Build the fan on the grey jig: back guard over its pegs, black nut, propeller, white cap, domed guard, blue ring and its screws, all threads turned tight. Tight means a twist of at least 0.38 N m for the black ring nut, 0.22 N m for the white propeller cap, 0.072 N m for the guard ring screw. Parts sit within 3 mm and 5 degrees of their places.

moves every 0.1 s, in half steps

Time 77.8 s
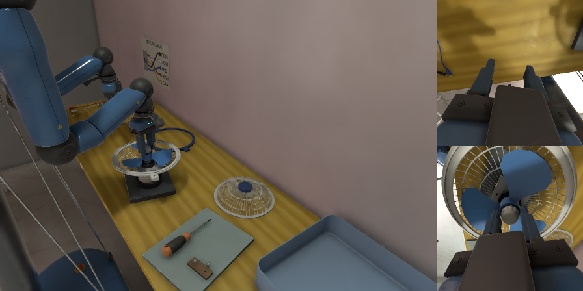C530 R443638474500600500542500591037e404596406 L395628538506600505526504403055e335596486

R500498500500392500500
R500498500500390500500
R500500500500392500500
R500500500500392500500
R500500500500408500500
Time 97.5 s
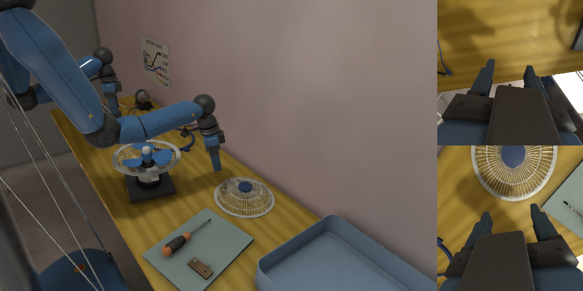C530 R511645466524597504513501401072e429590420 L395628538506600505526504403055e335596486

R611538490503462488500
R604536490503464488500
R593530493503470488500
R569522495502478489500
R543514498501486494500
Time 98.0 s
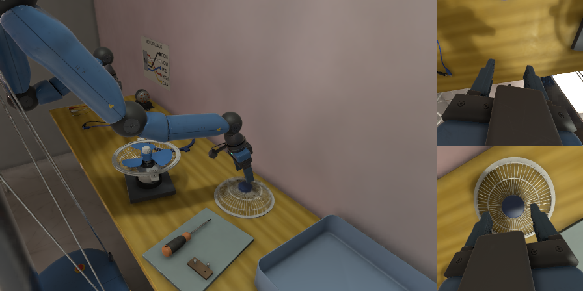C530 R536654464530594513540500408072e446582423 L395628538505600505526504403055e335596486

R519506500500492496500
hold
hold
hold
R502516501
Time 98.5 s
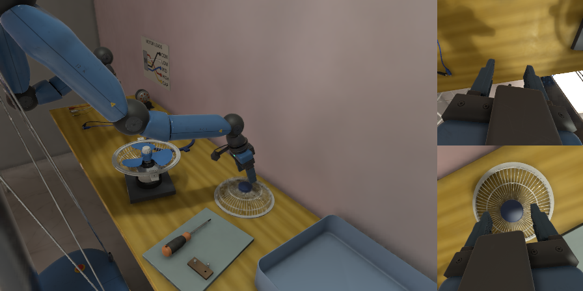C530 R537655464532594514542500409072e448581423 L395628538506600505526504403055e335596486

R502532501
R500542500
R502546501
R502536501
R500524500
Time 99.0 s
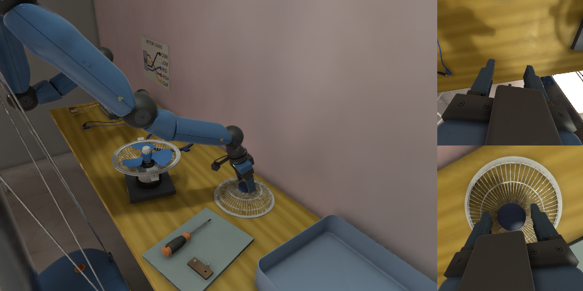C530 R538665465531594514542500409072e453577426 L395628538506600505526504403055e335596486

R498512499
hold
R498500499
hold
R500500500502500501475
hold
